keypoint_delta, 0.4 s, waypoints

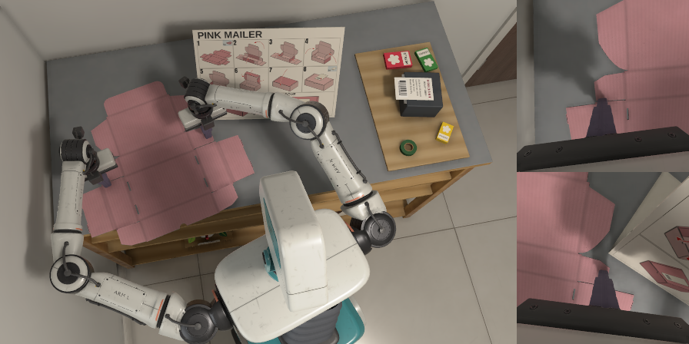R -155 1358 589, -1 100 -1, 90 1 44, 0. L -454 1358 429, -1 100 0, 90 1 44, 0. Base. Camera 1373, 0 95 32, 100 0 0

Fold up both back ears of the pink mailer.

R530483515497500498505500502 L481482506505500501497500497 B500500500
